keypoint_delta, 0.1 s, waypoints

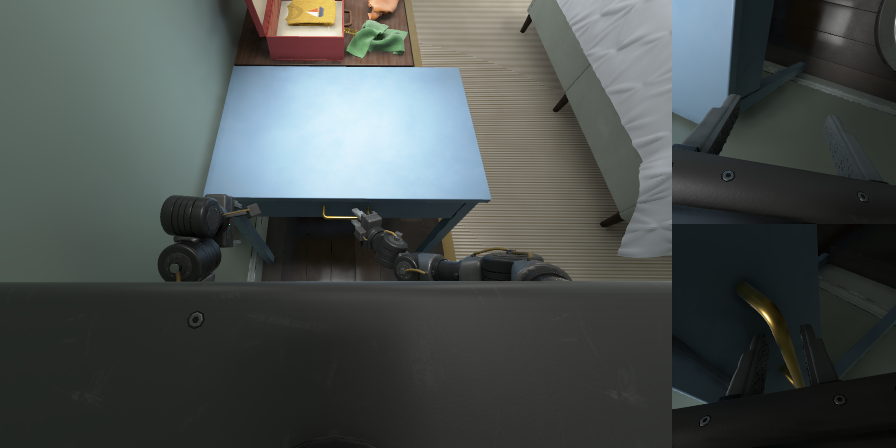R 66 835 396, -42 51 75, 0 83 -56, 32. L -250 627 277, 0 94 35, -1 35 -94, 80. Base. Head 0 66. Camera 1547, 0 91 41, 100 0 0

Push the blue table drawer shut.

R509490484498497503498504498 L500500500501499498501500499 B500500500 E496500
